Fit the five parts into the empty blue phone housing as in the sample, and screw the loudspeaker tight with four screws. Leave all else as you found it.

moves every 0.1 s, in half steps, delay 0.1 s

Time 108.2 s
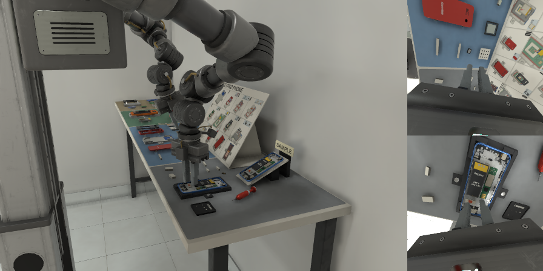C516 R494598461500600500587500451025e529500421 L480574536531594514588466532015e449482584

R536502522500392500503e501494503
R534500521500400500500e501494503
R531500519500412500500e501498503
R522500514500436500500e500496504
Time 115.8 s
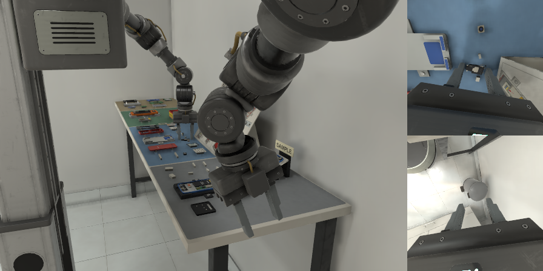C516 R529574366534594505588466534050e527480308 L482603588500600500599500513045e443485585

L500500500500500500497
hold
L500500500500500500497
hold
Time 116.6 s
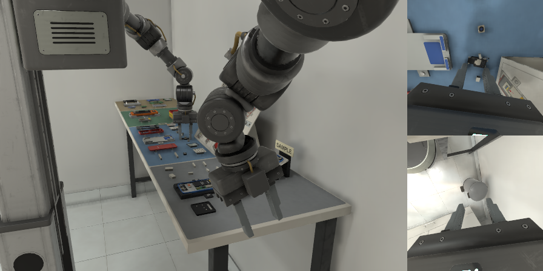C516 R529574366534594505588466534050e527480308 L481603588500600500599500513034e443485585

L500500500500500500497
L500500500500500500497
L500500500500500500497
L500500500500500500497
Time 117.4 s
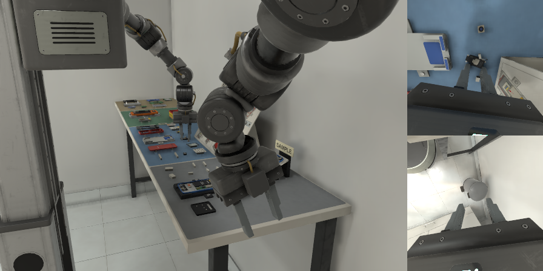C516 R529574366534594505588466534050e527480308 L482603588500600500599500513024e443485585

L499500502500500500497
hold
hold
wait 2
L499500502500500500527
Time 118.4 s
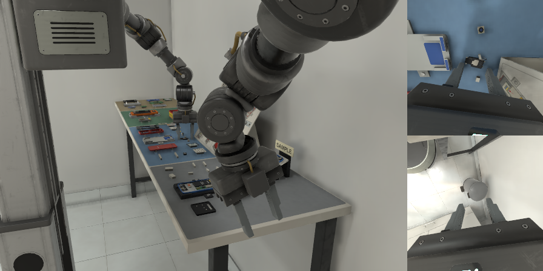C516 R529574366534594505588466534050e527480308 L481603589500600500599500513050e443485585

hold
L499494497
L499484497
L499474497
L498468499
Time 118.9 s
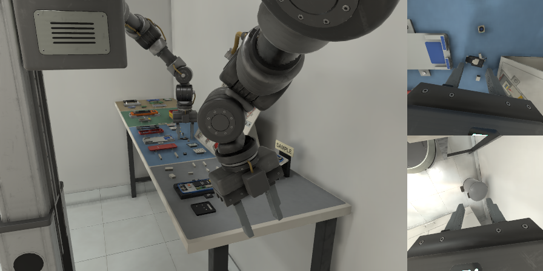C516 R529574366534594505588466534050e527480308 L481601588500600500599500513050e441484585

L498474499
hold
hold
hold
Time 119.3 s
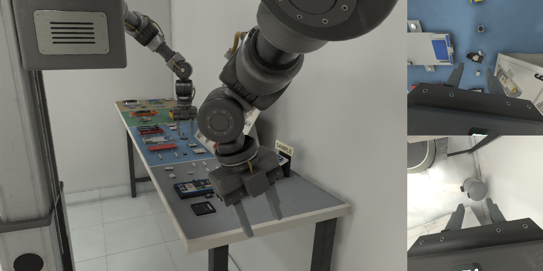C516 R529574366534594505588466534050e527480308 L481597588500600500599500513050e440482586

hold
L501500503
Le507494500
hold
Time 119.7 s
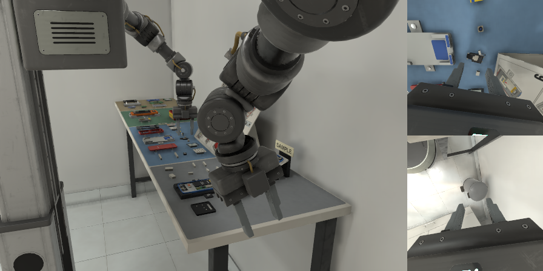C516 R529574366534594505588466534050e527480308 L481597588500600500599500513050e441481586

hold
hold
hold
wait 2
L495510511500504500500
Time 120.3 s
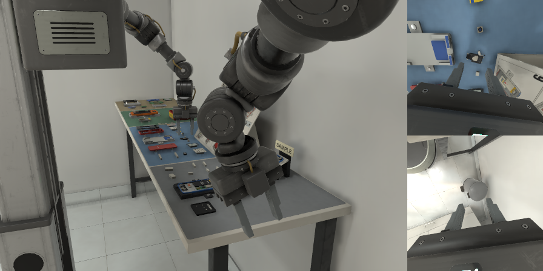C516 R529574366534594505588466534050e527480308 L481597588500600500599500513050e441481586

L490520520500508500500
L488530523500508500500
L492530516501506498500
L495520509
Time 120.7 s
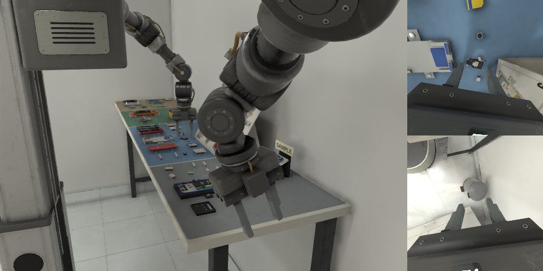C516 R529574366534594505588466534050e527480308 L480602592500600500600500509050e442484585

L498508503500502500500
L500500500
hold
hold
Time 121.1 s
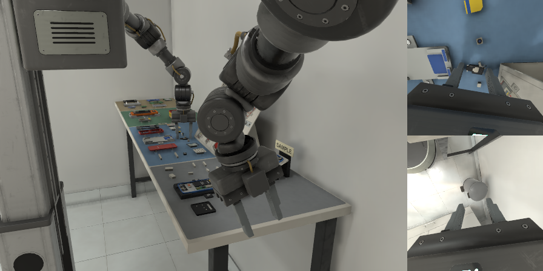C516 R529574366534594505588466534050e527480308 L480603592500600500600500507050e442485585

L500500500500500500497
hold
L500500500500500500497
L500500500500500500497
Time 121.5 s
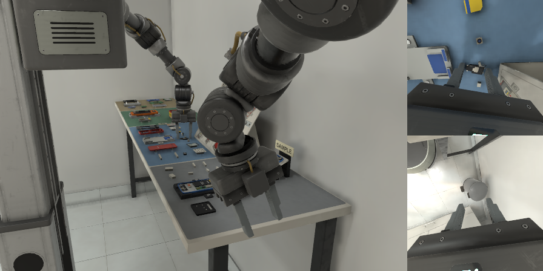C516 R529574366534594505588466534050e527480308 L480603592500600500600500507046e442485585

hold
L500500500500500500497
hold
L500500500500500500497
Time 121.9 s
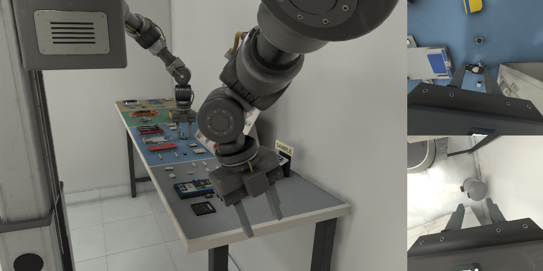C516 R529574366534594505588466534050e527480308 L480603592500600500600500507041e442485585

hold
L500500500500500500497
hold
hold
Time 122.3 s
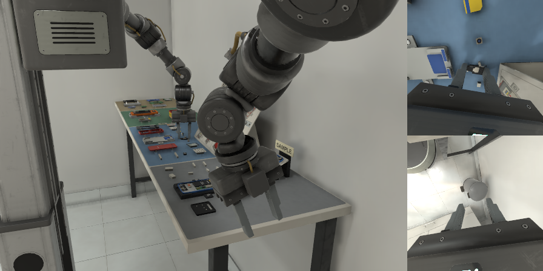C516 R529574366534594505588466534050e527480308 L480603592500600500600500507037e442485585

hold
L498500499500500500497
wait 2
L500498500
hold
L500492500
L501478498
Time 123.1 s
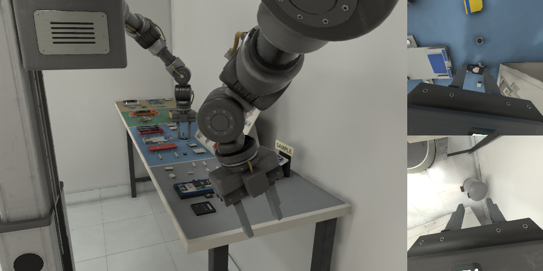C516 R529574366534594505588466534050e527480308 L480603592500600500600500507037e442484585

L502462482
L505448454500496500500
L507454420500494500500
L510474391500494500500
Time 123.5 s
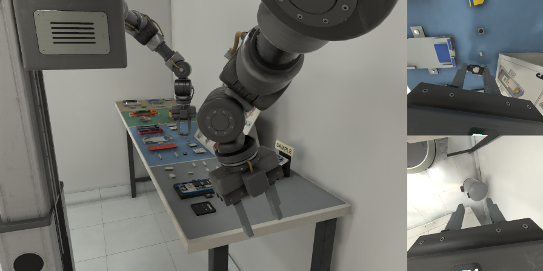C516 R529574367534594505588466534050e527480308 L480594584500600500600500509037e438479587

L510492372500494500500e528506493
L513500365500492500500
L511500366500492500500
L511502366499492502500
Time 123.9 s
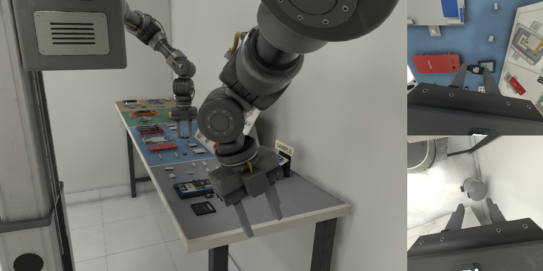C516 R529574366534594505588466534050e527480308 L483593559500600500599500514037e445482585

L511500366499492502500
L511500366500492500500e583532460
L513500365498492499500e590534449
R500500500 L512500366500492500500e594540438
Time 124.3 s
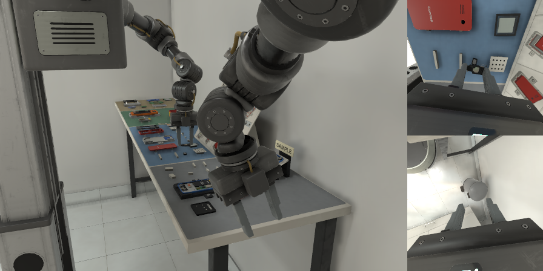C516 R529574366534594505588466534050e527480308 L485593532500600500598500520037e461488577

L510502368499492502500e596542427
L512500366499492502500e599540415
L511500366498492499500e597538402
L511500366500492500500
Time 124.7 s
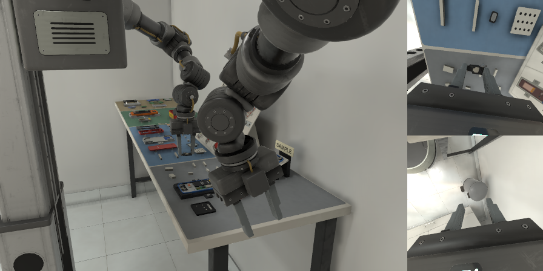C516 R529574367534594505588466534050e527480308 L487594506500600500597500525037e480497561

L510500368500492500500
L512498366500492500500e580528373
L513500365500492500500e583508361
L512500366500492500500e572502356
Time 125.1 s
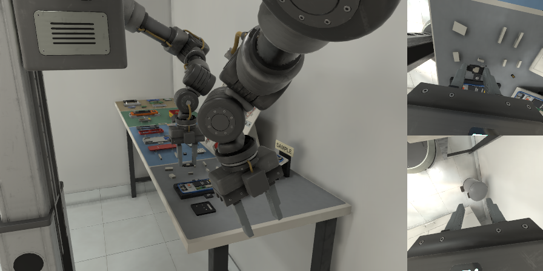C516 R529574366534594505588466534050e527480308 L489594479500600500595500530037e497502536

L512502374500492500500e552504365
L508506383500492500500e541498372
L508514411500494500500e526498401
L505522447e509508440
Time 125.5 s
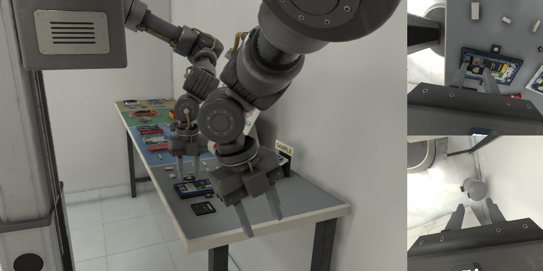C516 R529574366534594505588466534050e527480308 L491595457500600500594500535037e506502511

L500522477e497514477
hold
L501504503
hold
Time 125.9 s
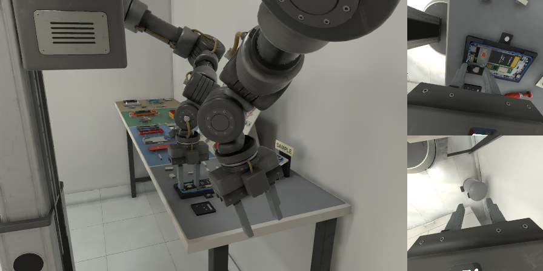C516 R529574367534594505588466534050e527480308 L491598454500600500594500535037e505503508

L500500500
hold
hold
hold
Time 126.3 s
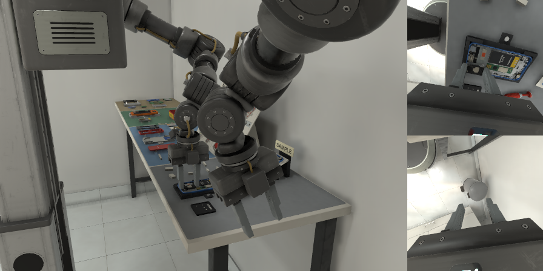C516 R529574366534594505588466534050e527480308 L491598454500600500594500535037e505504508

L498504499497502505500
L497508498495502511500
L497508498496502510500
L498506499
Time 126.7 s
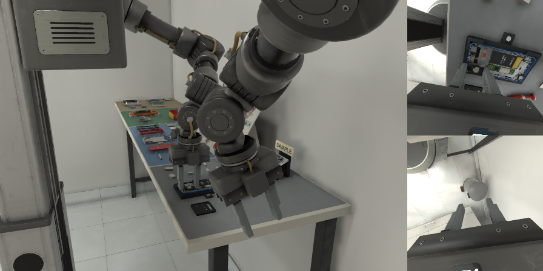C516 R529574366534594505588466534050e527480308 L491599454495600498594506534037e505504509

L501506498
hold
L500504500
hold
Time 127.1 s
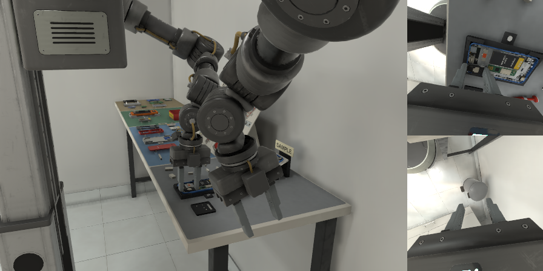C516 R529574366534594505588466534050e527480308 L491600453495600498594506534037e504505509

L500504500
hold
hold
hold
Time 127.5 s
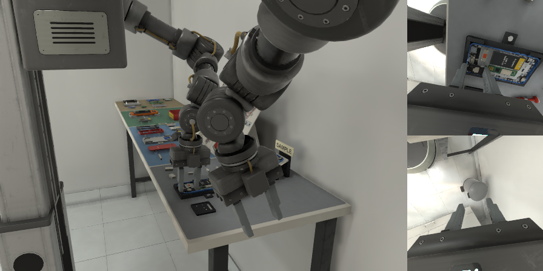C516 R529574366534594505588466534050e527480308 L491600453494600498594506534037e504505509

hold
hold
hold
L500502500500500500505
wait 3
L500494500
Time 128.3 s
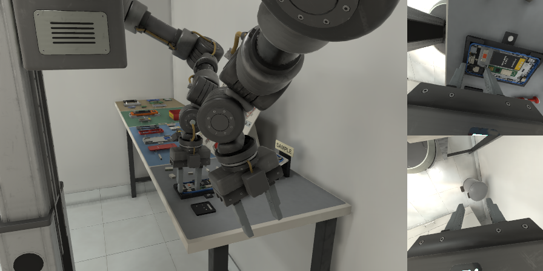C516 R529574366534594505588466534050e527480308 L491601453494600498594506534042e504505509

L500488500
L500482500
L500480500
L499484502
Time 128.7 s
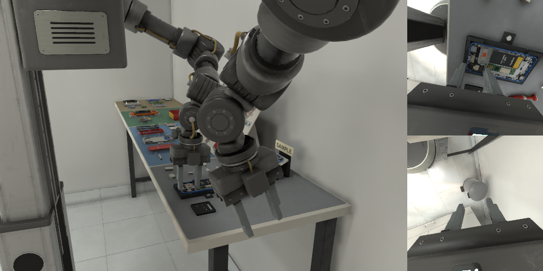C516 R529574366534594505588466534050e527480308 L491598453495600498594506534042e505503510

L499490502
hold
hold
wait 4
L510500495498512499500
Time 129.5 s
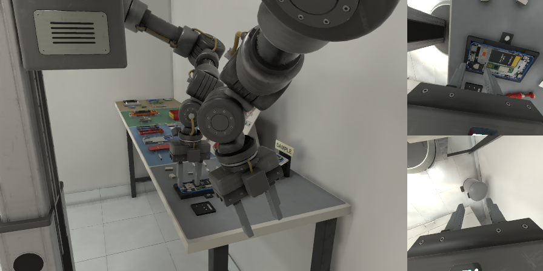C516 R529574366534594505588466534050e527480308 L491596453494600498594506534042e505503510

L526500488499528497493
L550500479499552497500
L571500473499572494486e523462455
L590498464499592494500
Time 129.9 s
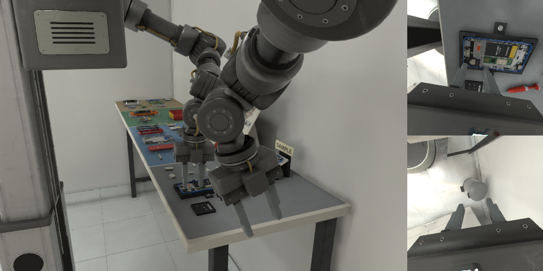C516 R529574367534594505588466534050e527480308 L498597451495600498599505510029e508499505

L599498460499604494494
L597498461499602494500e509480442
L586498466500590496500e499498455
L561498477500566496500e495512469
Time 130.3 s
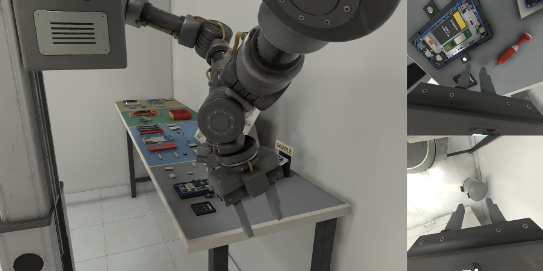C516 R529574366534594505588466534050e527480308 L516596443498600500585501447022e510494493

L540498485499546497500e496514476
L520500494499524497500
hold
hold
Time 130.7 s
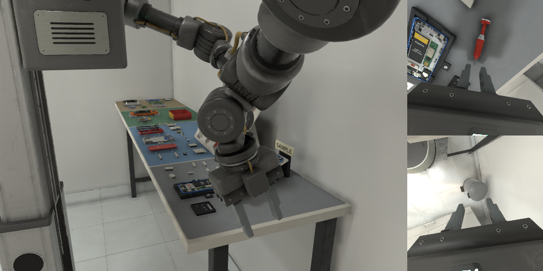C516 R529574366534594505588466534050e527480308 L524596440500600500567500426022e510495490

hold
hold
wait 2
L496514502
L493528503
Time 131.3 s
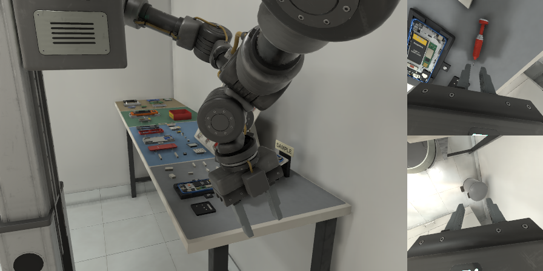C516 R529574366534594505588466534050e527480308 L524596440500600500567500426022e510495490

L493536503502498501500
L497532501
L497522501
hold
